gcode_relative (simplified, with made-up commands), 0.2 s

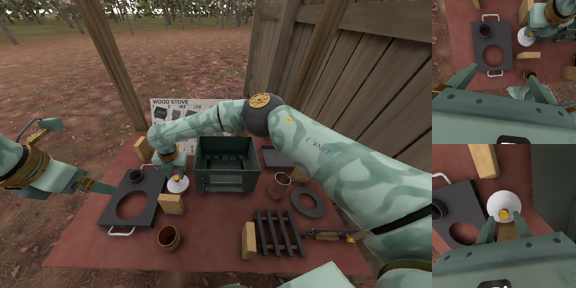R 534 31 116, 0 1 -100, -32 -95 -1, 40. L 444 211 285, 29 -20 -94, -57 -82 0, 110. Base. Head -17 43. Camera 170 -24 599, 70 -22 -68, -30 -96 0

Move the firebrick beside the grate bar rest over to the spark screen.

T1 G91 G1 X0.0 Y-1.8 Z44.4
T2 G91 G1 X-18.4 Y-38.6 Z-12.7 A-0.5 B-0.4 C-8.5 S105.0
